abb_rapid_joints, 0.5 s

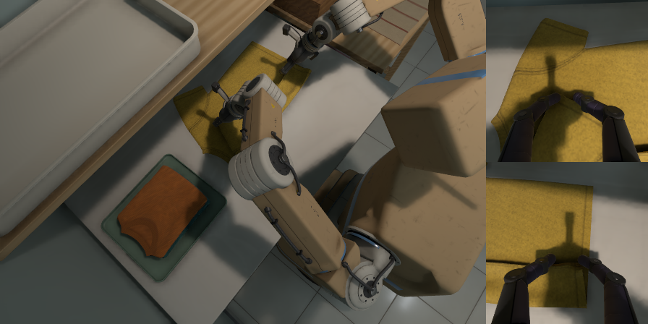R joints 138 19 -123 102 -57 8 -104, 524 -176 36, 45 5 -89, 11 -99 0, 35, tips 0 -26 146, 0 25 147. L joints 132 -2 -126 80 -54 10 -97, 576 92 24, 51 -1 -86, -1 -100 0, 19, tips 0 18 146, 0 -18 147. Torso joints 277. Base. Camera 194 380 826, 27 -24 -93, -78 -63 -6
T_ROB_R: MoveAbsJ [138.0,19.2,-122.7,102.0,-57.0,7.7,-104.5], vmax, fine, tool0;
T_ROB_R: g_MoveTo 34.6;
T_ROB_R: Set_thumb [0.0,-26.2,146.3];
T_ROB_R: Set_index [0.0,25.0,146.5];
T_ROB_L: MoveAbsJ [132.3,-1.8,-126.1,80.2,-54.4,9.8,-96.6], vmax, fine, tool0;
T_ROB_L: g_MoveTo 19.2;
T_ROB_L: Set_thumb [0.0,17.9,145.7];
T_ROB_L: Set_index [0.0,-17.9,146.7];
Set_torso [276.7];
Set_base [0.0,0.0,0.0];

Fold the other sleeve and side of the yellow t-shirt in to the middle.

T_ROB_R: g_MoveTo 34.8;
T_ROB_R: Set_thumb [0.0,-26.7,146.0];
T_ROB_R: Set_index [0.0,25.7,147.3];
T_ROB_L: MoveAbsJ [132.3,-2.1,-127.1,78.3,-53.3,7.2,-97.7], vmax, fine, tool0;
T_ROB_L: g_MoveTo 33.9;
T_ROB_L: Set_thumb [0.0,25.4,145.7];
T_ROB_L: Set_index [0.0,-24.4,146.7];
